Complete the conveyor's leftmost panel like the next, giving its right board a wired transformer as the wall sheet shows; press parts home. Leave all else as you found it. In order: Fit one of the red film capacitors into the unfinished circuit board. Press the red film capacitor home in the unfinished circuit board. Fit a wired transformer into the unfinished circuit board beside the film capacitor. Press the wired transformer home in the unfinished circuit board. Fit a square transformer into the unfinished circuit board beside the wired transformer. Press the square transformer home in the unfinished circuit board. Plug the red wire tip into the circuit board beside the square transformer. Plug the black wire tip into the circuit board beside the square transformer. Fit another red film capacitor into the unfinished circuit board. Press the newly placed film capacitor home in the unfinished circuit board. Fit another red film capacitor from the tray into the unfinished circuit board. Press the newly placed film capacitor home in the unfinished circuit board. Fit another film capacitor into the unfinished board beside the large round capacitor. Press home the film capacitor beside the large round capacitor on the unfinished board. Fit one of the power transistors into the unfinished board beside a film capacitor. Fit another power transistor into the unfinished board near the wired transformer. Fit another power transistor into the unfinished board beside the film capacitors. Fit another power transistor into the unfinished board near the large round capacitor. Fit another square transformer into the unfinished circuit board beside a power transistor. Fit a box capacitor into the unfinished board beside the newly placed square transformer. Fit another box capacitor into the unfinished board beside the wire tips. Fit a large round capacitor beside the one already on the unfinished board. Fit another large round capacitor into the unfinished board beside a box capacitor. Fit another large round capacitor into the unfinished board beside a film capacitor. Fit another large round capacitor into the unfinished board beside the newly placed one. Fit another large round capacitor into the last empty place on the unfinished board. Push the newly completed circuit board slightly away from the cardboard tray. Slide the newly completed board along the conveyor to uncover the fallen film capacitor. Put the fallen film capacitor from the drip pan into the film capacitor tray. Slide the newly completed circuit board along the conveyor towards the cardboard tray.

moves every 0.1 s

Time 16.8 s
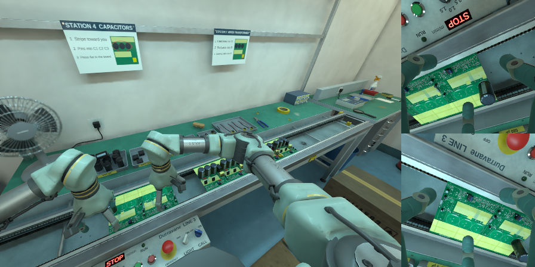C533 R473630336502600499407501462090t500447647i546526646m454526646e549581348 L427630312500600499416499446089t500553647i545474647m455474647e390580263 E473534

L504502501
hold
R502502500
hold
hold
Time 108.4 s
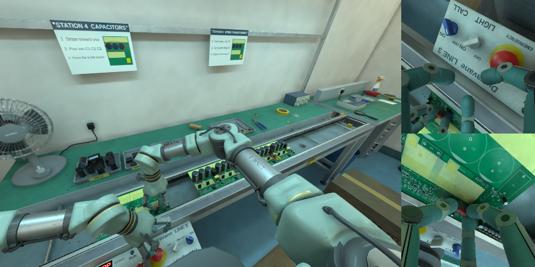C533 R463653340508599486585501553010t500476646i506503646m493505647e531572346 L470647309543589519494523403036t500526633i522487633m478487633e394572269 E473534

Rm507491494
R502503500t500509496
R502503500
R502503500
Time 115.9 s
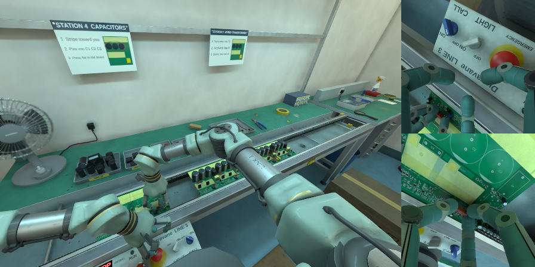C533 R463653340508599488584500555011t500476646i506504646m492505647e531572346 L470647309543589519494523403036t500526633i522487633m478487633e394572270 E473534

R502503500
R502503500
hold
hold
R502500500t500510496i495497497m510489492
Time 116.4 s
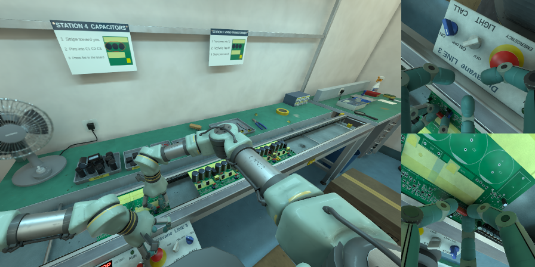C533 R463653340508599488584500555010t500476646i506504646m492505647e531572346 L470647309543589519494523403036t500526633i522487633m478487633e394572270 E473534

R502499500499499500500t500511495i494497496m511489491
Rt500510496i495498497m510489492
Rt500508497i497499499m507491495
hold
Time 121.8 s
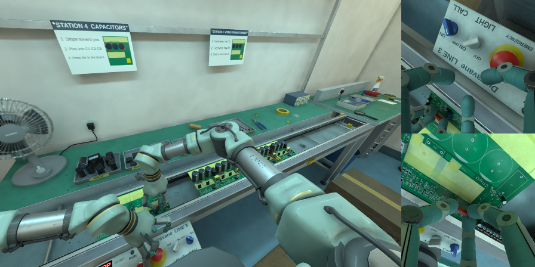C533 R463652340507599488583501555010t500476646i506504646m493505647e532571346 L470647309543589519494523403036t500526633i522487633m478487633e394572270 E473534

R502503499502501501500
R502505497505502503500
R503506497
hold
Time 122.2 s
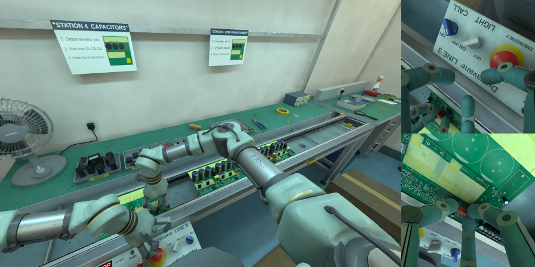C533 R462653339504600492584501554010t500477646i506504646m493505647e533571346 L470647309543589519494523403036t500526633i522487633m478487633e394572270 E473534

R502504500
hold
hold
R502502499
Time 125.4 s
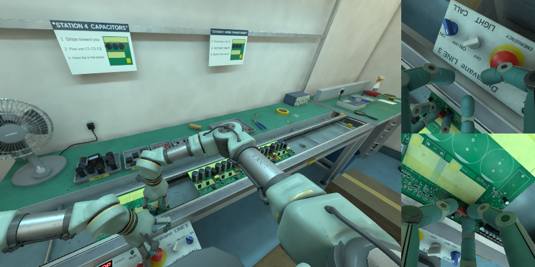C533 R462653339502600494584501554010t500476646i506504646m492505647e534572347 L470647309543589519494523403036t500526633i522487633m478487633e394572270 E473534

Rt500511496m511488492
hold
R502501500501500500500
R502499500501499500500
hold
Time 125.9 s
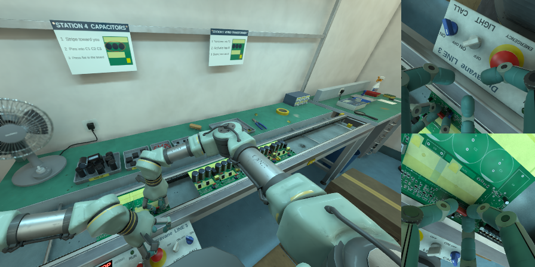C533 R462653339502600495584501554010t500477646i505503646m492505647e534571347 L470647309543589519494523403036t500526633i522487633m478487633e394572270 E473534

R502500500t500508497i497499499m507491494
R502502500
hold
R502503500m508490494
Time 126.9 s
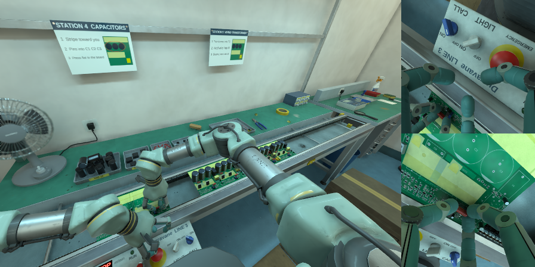C533 R462653339502600495584501554010t500477646i505504646m492505647e534571347 L470647309543589519494523403036t500526633i522487633m478487633e394572270 E473534

hold
R503500500501499501500
R503499500i493497496
hold
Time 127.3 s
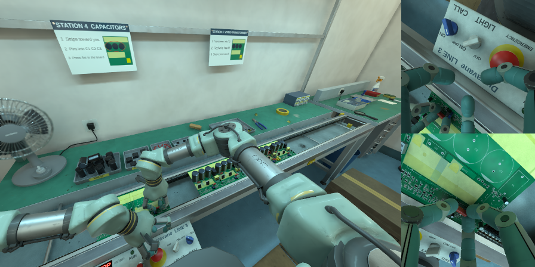C533 R462653339502600496583501555010t500476646i505503646m492505647e535571347 L470647309543589519494523403036t500526633i522487633m478487633e394572269 E473534

R502501500501500500500t500508497i498500499m507491495
hold
R502502499
R502503500i497499498m509490493
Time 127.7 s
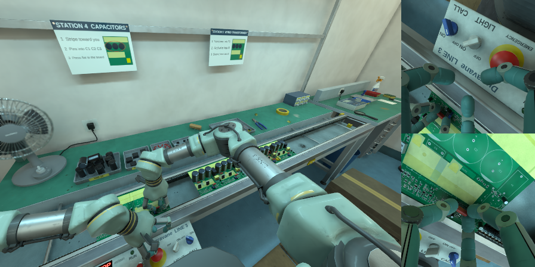C533 R462653339502600497584500555011t500476646i506504646m492505647e535571347 L470647309543589519494523403036t500526633i522487633m478487633e394572269 E473534

hold
R502503500
Ri496499498m508490494
Rt500509496i495498497
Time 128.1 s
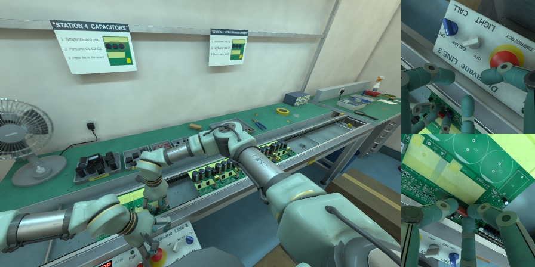C533 R462653339502600497584501555010t500476646i506504646m492505646e535571347 L470647309543589519494523403036t500526633i522487633m478487633e394572270 E473534

Rt500510496i493497497m510489493
Rt500511495i493497496m510488492
hold
R502500500500499500500
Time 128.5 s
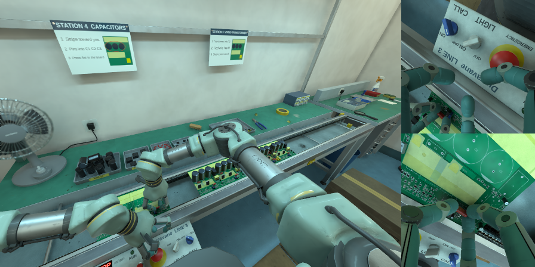C533 R462653339502600497584501555010t500477646i505503646m492505647e535571347 L470647309543589519494523403036t500526633i522487633m478487633e394572270 E473534

R502499500t500510496i494497497
Rt500507498i499499500m507491495
hold
R502501500m508490494
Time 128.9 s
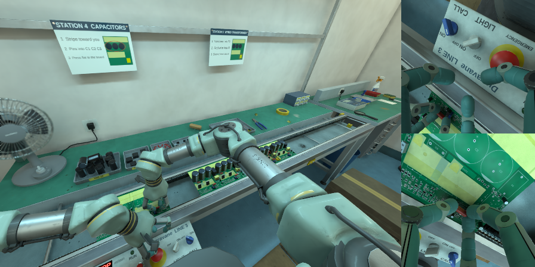C533 R462653339502600497583500556010t500476646i505504646m492505647e535571347 L470647309543589519494523403036t500526633i522487633m478487633e394572269 E473534

R502502500t500509497
R502503500
R502504500
hold
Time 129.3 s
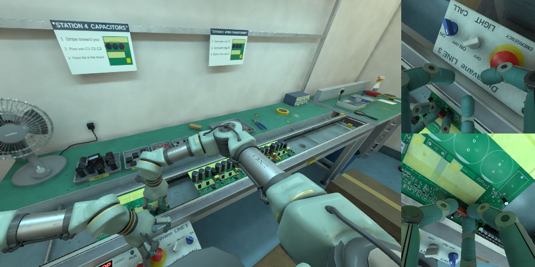C533 R462653339502600497583501556010t500476646i506504646m492505647e535571347 L470647309543589519494523403036t500526633i522487633m478487633e394572270 E473534

Rt500508497i492495495m507491495
Rt500509496i491495494m508491494
Rt500510496m509489493
Rm510488493
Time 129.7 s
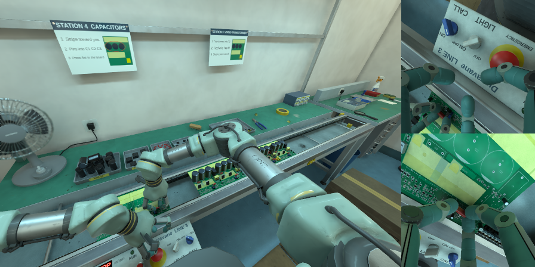C533 R462653339502600497583501556008t500476646i503502644m492505647e535571347 L470647309543589519494523403036t500526633i522487633m478487633e394572270 E473534

R503502500500499500500i495497497m509489493
R502500500500498500500m510488493
R502499500499498500500
R502499500499498500500t500509496i497499498m508489493
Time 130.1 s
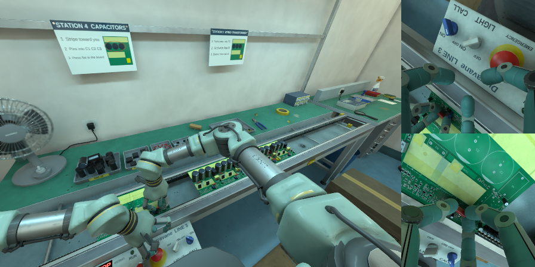C533 R462653339502600497582501557008t500476646i503502645m493505647e535571347 L470647309543589519494523403036t500526633i522487633m478487633e394572269 E473534

Rt500507497i498499499m507491494
R502501500t500508497m507490494
R502502500t500508497
R502503500t500509497i496498498m508490494
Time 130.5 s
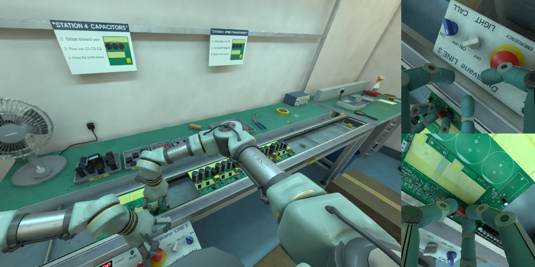C533 R462653339502600496582501558009t500476646i504502645m493505647e535571347 L470647309543589519494523403036t500526633i522487633m478487633e394572269 E473534

R502504500t500508497i497499498m507491494
hold
hold
Rm507490494
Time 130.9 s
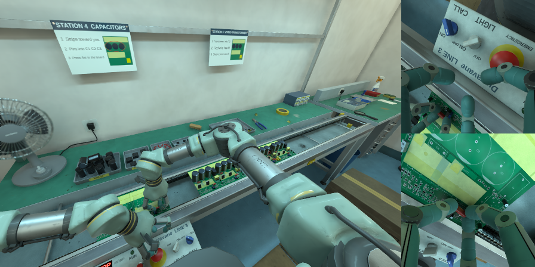C533 R462653339502600496582501558009t500476646i504502645m493505646e535571347 L470647309543589519494523403036t500526633i522487633m478487633e394572270 E473534

Rt500509497i496498498m508489494
Rt500510496i494497497m509488493
Rt500511496
R503500500500499500500
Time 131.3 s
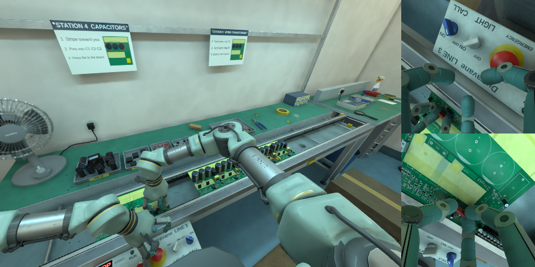C533 R462653339502600496582501558008t500476646i503502645m493504646e534571347 L470647309543589519494523403036t500526633i522487633m478487633e394572270 E473534

R503499500500498501500
Rt500509496i497499498m507489494
R502500500t500510496i496498498m509488493
R502501500t500511496i495498497m510488492
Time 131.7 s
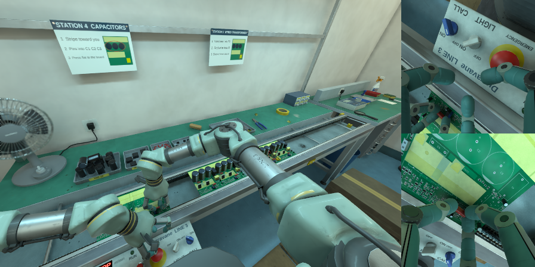C533 R463653339501600496581502559008t500476646i504502645m492504647e535571347 L470647309543589519494523403036t500526633i522487633m478487633e394572269 E473534

R502502500
R502503500
R502504500t500509497i497499499m508490494
Rt500508497i499500499m506491495
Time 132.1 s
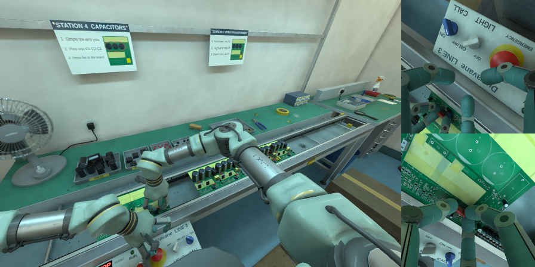C533 R462653339501600496581502559009t500476646i504502645m492505647e535571347 L470647309543589519494523403036t500526633i522487633m478487633e394572270 E473534

hold
Ri497499498m508490494
Rt500510496i495498497m509489493
Rt500511496i494497497
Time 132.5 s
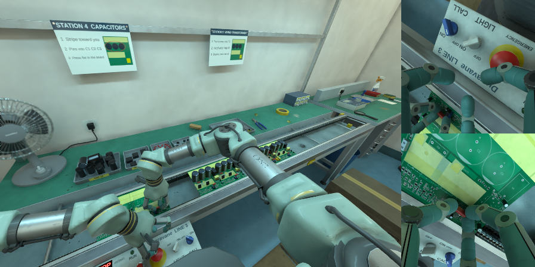C533 R462653339501600496581502559009t500476646i504502645m493505647e535571347 L470647309543589519494523403036t500526633i522487633m478487633e394572270 E473534

R502502500m510488492
R502500500499499499500
R502498500498498499500i495498497
Rt500509497i497500499m508489494
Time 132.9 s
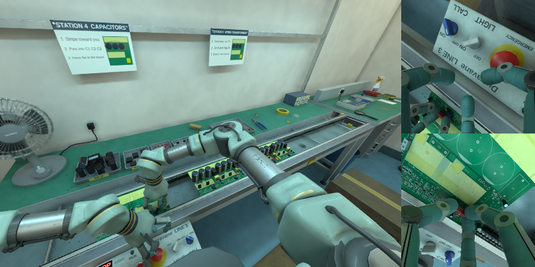C533 R462653339502600494580502560008t500476646i503502645m492505647e535571347 L470647309543589519494523403036t500526633i522487633m478487633e394572269 E473534

R503500500t500508497i499500500m506491495
R503502500i498500499m507491494
R503503500t500509497i497499498m510489493
R502504500t500510496i495498497m511488492
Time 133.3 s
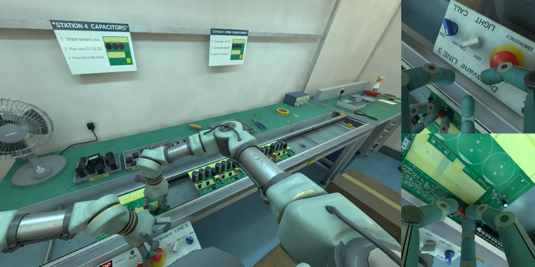C533 R462653339502600494580502560009t500476646i504502645m492505647e535571347 L470647309543589519494523403036t500526633i522487633m478487633e394572269 E473534

R502504500t500511496i494497497
Rm510488492
Rt500509496i497499498m508489493
Rt499510496i496499498m509488493
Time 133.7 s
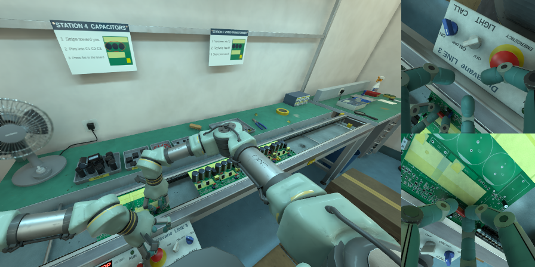C533 R462653340502600494580502560008t500476646i503502645m493505647e535571347 L470647309543589519494523403036t500526633i522487633m478487633e394572270 E473534

Ri495498497m510488492
hold
hold
R502499500
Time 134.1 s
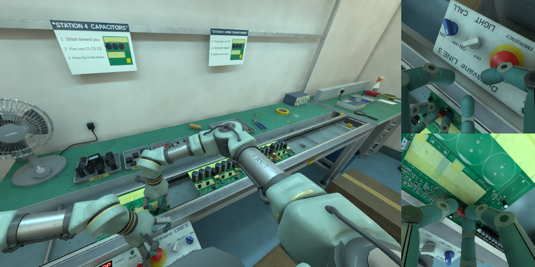C533 R462653340502600494580502560008t500476646i504502645m493505647e535571347 L470647309543589519494523403036t500526633i522487633m478487633e394572270 E473534

R502495500i496499498m509488492
Rt499509496i497500498m508489493
Rt500507497i499501499m507491494
hold
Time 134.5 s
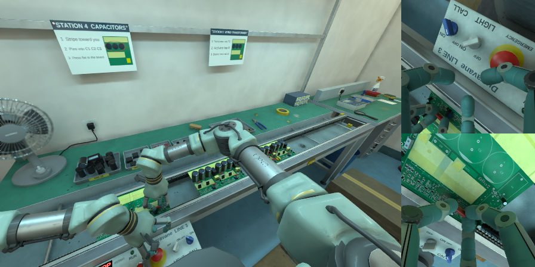C533 R462652339502600494580502560009t500476646i504502645m493505647e535570347 L470647309543589519494523403036t500526633i522487633m478487633e394572270 E473534

Rt500509497
Rm508490494
R502501500i494497497m508491495
Ri496498498m507491495
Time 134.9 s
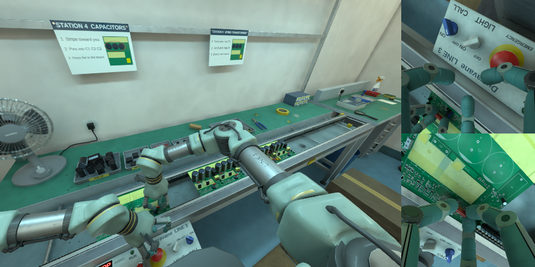C533 R462652339502600494580502560009t500476646i504502645m493505647e535570347 L470647309543589519494523403036t500526633i522487633m478487633e394572269 E473534

R496495501500499500500 L496497500502502505500
R484484503499498499500 L486489502507504513500
R473474504498498498500 L478481503511507521500
R469470503497497498500 L474478504512508524500
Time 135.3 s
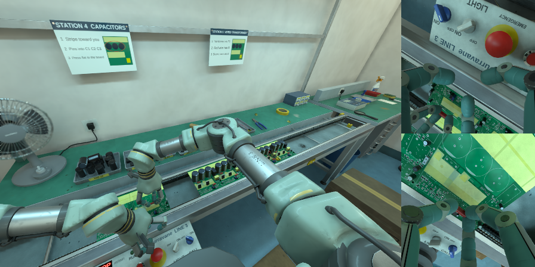C533 R455645340504600493578502562009t500476646i504502645m493505647e529567346 L464642310528593525484531406036t500526633i522487633m478487633e395565271 E473534

R469471504498497498500 L474478505511508526500
R469474504498497498500 L477480507511508526500
R475488503498498499500 L482485510511508526500
R486511501 L489492513512508525500
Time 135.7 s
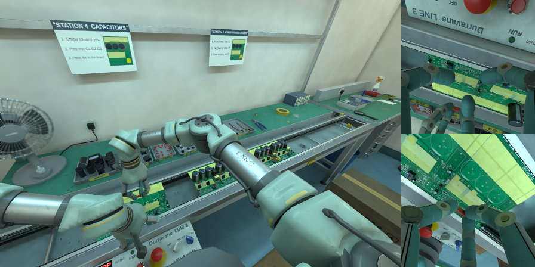C533 R444637342506599490576502564009t500476646i504502645m493505647e517561341 L455635313501593537463535414036t500526633i522487633m478487633e401550277 E473534

R496530500 L495496516512508525500
R502536500 L498497519512507525500
R503531500 L499497518511506524500
R504524500 L499499515509505519500
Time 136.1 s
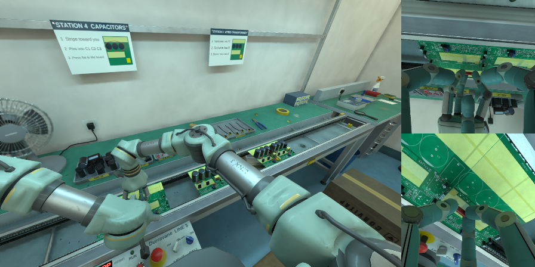C533 R443649342506599489576502565009t500476646i504502645m493505647e513569338 L453634319478583551445533423036t500526633i522487633m478487633e416543287 E473534

R503516499 L499499510506503513500e501488498
hold
L500500502501500503500
R504501499
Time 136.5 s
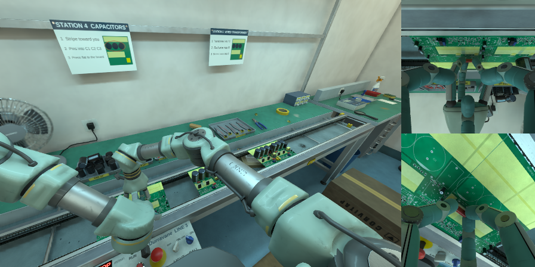C533 R443651342506599490576502565009t500476646i504502645m493505647e512571338 L452633320472579555441531425036t500526633i522487633m478487633e424540290 E473534

hold
L501501502
hold
hold
R503500499 L500501502
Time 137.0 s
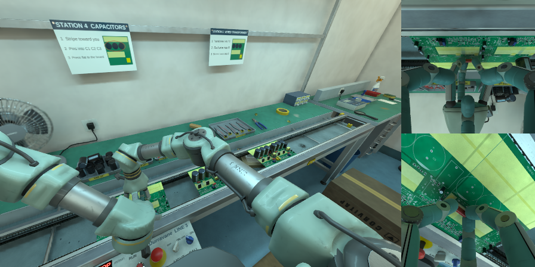C533 R443651342506599490576502565009t500476646i504502645m493505647e513571338 L452633320472579555441531425036t500526633i522487633m478487633e425540290 E473534

hold
hold
hold
R503504499501501500500
R503507499501502500500
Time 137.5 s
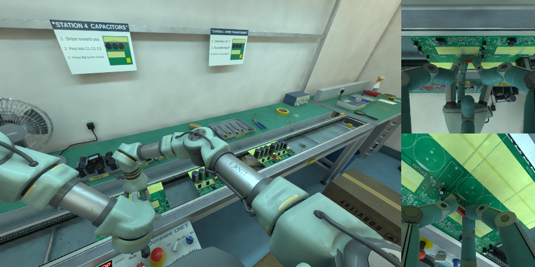C533 R443651342506599490577502564009t500476646i504502645m493505647e512571338 L452633320472579555441531425036t500526633i522487633m478487633e424540290 E473534

R504508499
hold
R504504499t500508497i496498498m507490494
hold
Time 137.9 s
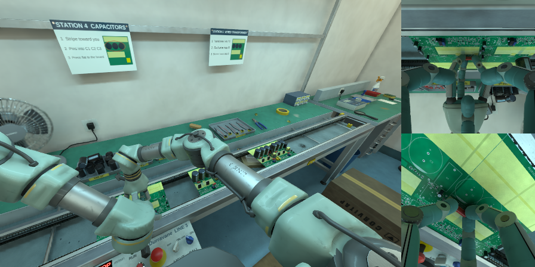C533 R443653342505599490578502563009t500476646i504502645m493505647e512572337 L452633320472579555441531425036t500526633i522487633m478487633e424540290 E473534

R503503499
hold
hold
Rm506491495
hold
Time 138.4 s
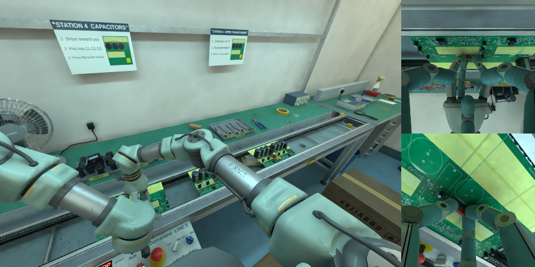C533 R443653342506599490578502563009t500476646i504502645m493505647e512572337 L452633320472579555441531425036t500526633i522487633m478487633e424540290 E473534

hold
R504502499500499500500
R504503499500497500500
R503503499500495500500
R503503499500495500500i494497496m507491495
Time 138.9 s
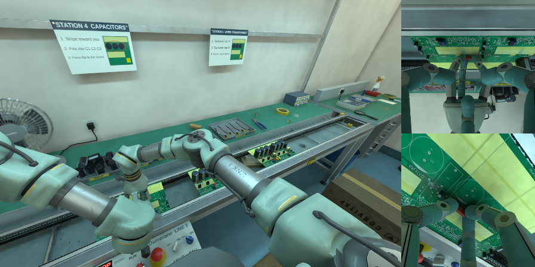C533 R443653342506599490576502566009t500476646i504502645m492505647e512572337 L452633320472579555441531425036t500526633i522487633m478487633e424540290 E473534

R504503499500499500500t499509496i493497495m508490494
R504503499500504500500t499510496i492496494m509489493
R504503499500507500500i492496495
R504502499500507500500i493497496
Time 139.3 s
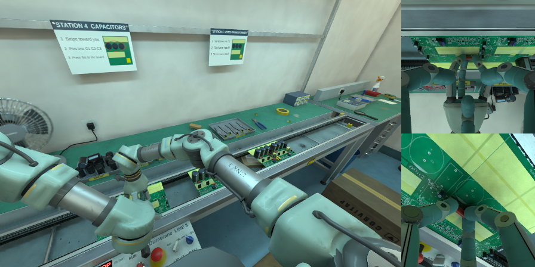C533 R443653342506599490577502564007t500476646i502502643m493505646e512572337 L452633320472579555441531425036t500526633i522487633m478487633e424540291 E473534

R504502499500502500500
R504502499500498500500
R503502499500496500500t499509497i495498497m507489494
Rt499510496i494497496m509489493
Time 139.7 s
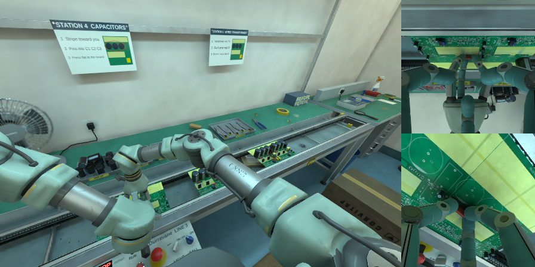C533 R443653342505599490577502564007t500476646i502502644m493505646e512572337 L452633320472579555441531425036t500526633i522487633m478487633e424540290 E473534

Rt499510496
Rt499510496
Rt499510496m509488493
R504502500
R504500500500501500500
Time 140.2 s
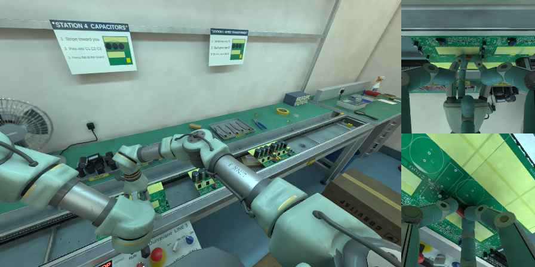C533 R443653342506599490577502564008t500476646i502502644m492505647e512572337 L452633320472579555441531425036t500526633i522487633m478487633e424540290 E473534

R504498500500502501500
Rt499508497i496498497m507490494
R504500500t499507498i498499499m506492496
R504502500m507491495
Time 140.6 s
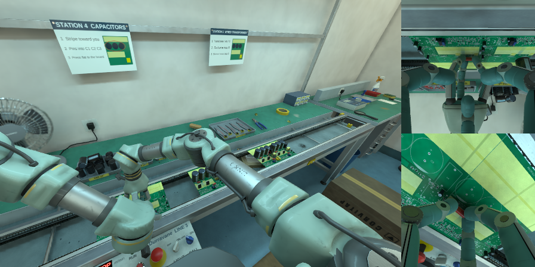C533 R443652342504599490578503563008t500476646i502502644m492505647e513572338 L452633320472579555441531425036t500526633i522487633m478487633e424540290 E473534

R503503500t499508497
R503504499m508491494
hold
R504503499
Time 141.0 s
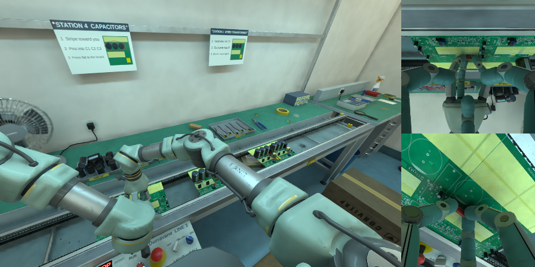C533 R443653342504599490578503563008t500476646i503502644m492505647e513572338 L452633320472579555441531425036t500526633i522487633m478487633e424540290 E473534

Ri496498498
hold
hold
R504500499500499500500t499510496i494497496m509490493
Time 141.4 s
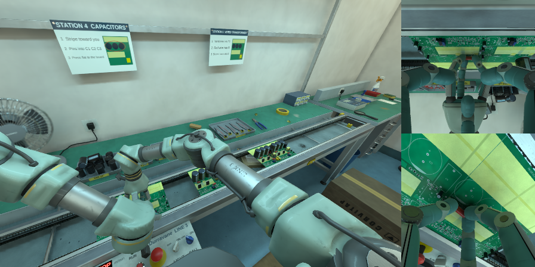C533 R443653342504599490578503563008t500476646i503502644m492505647e513573338 L452633320472579555441531425036t500526633i522487633m478487633e424540291 E473534

R504498499500498500500t499511496i493496495m509489493
Rt499510497i495498497
R503500499t499507497i497499498m507491494
R503502499m507491495
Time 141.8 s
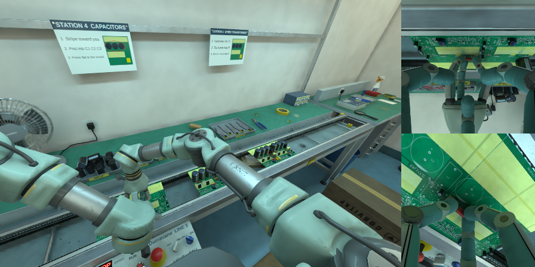C533 R443652342505599490577503564008t500476647i502501644m492505647e513572338 L452633320472579555441531425036t500526633i522487633m478487633e424540290 E473534

R503503499t499508497
R503504499
hold
R504503499
